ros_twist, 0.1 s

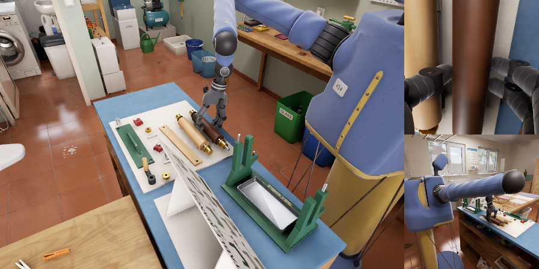R 564 -287 921, 25 6 -97, -94 -24 -26, 44, tips 0 -34 177, 15 32 178, -15 32 178. Base. Camera 831 580 1595, -21 -75 -62, -96 27 0

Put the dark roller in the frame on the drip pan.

twist: {linear: {x: -0.002, y: -0.001, z: 0.006}, angular: {x: 0.00, y: 0.00, z: 0.00}}
gripper: {position: 0.027}
thumb: {thumb_x: 0.000, thumb_y: 0.031, thumb_z: -0.010}
index: {index_x: 0.000, index_y: -0.027, index_z: -0.011}
middle: {middle_x: 0.000, middle_y: -0.024, middle_z: -0.006}
cmd_vel: {linear: {x: 0.000, y: 0.000}, angular: {z: 0.00}}
